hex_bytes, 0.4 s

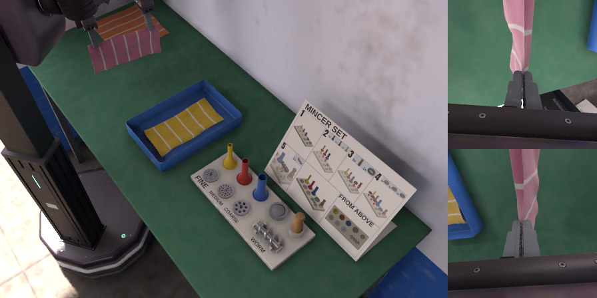R -297 1065 1386, 12 96 -25, -42 28 86, 2. L -490 1066 1289, 12 96 -25, 42 -27 -86, 2. Base. Camera 1267, -1 80 60, 100 1 0

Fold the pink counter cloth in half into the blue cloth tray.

73874183B89675F5D1FF38FCA7F8BF7648B05E9FFF800800800
